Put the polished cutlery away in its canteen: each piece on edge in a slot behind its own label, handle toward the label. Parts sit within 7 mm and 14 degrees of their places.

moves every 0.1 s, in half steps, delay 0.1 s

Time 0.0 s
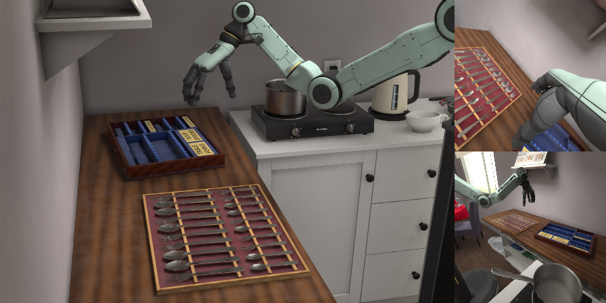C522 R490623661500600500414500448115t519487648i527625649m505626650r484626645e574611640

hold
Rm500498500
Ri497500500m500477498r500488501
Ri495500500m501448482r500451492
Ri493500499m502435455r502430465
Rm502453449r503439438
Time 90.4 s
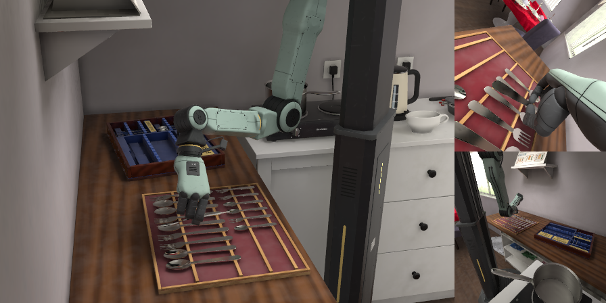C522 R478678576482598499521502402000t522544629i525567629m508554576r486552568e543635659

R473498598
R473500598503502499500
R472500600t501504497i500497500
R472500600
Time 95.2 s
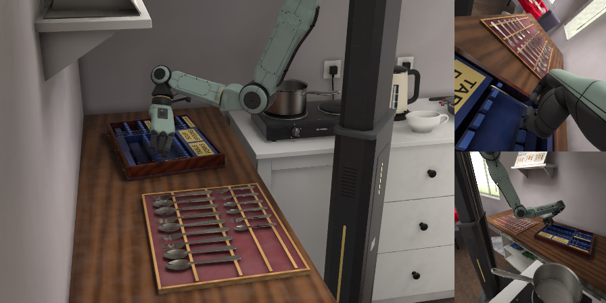C522 R447682689482598501517505402004t522540629i524573630m508553589r486548580e526630686

R515480445
R523494414
R528500400
R528500400
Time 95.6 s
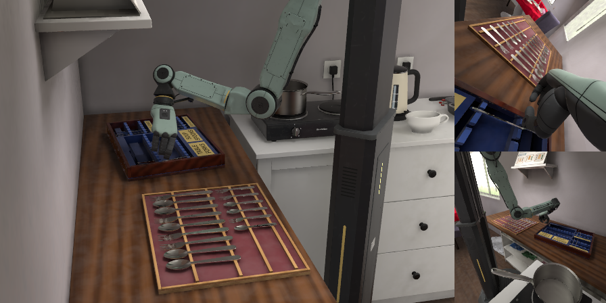C522 R451679673482598502517505402004t522540629i524573630m508553590r486548580e533634679

R528500400500498500500
R528502400
R528502400
R528502398497498501500
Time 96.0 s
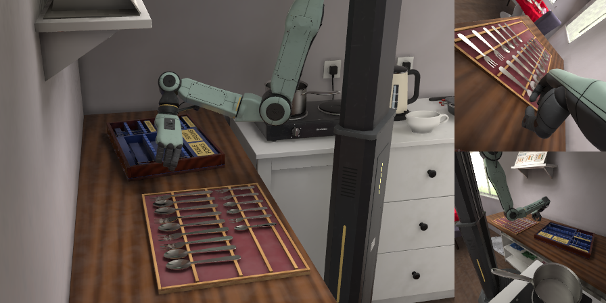C522 R457680651482598503518506402004t522540629i524573630m508553590r486548580e541636673

R527502397
R526502399
R526502399
R528502400498498499500
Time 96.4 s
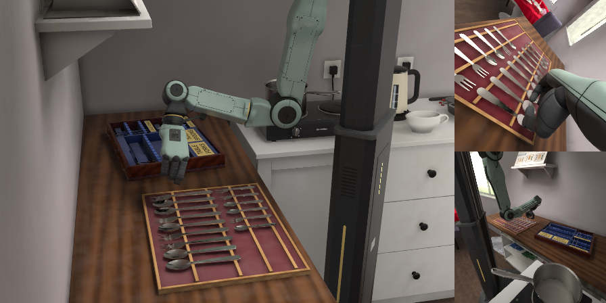C522 R463680628482598503519506402004t522540629i524573630m508553590r486548580e546637669

R526502399
R526502399t500499500i500501500
R527502397
R527504397499498502500
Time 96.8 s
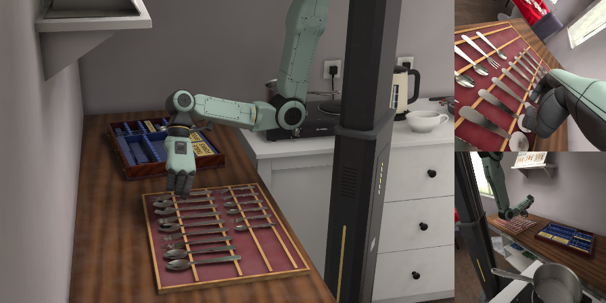C522 R470681605482598503520507402005t522539629i524574630m508553590r486548580e546636666

R526504399
R526504399
R527504397
R527504397
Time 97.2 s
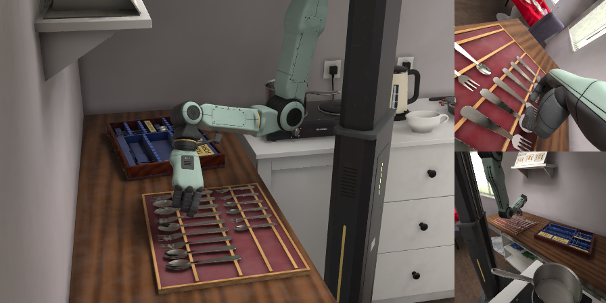C522 R476682583482598504520507402006t522539629i524574630m508553590r486548580e544635659

R526504399
R526504399498498499500
R526504399
R524506403t500499500
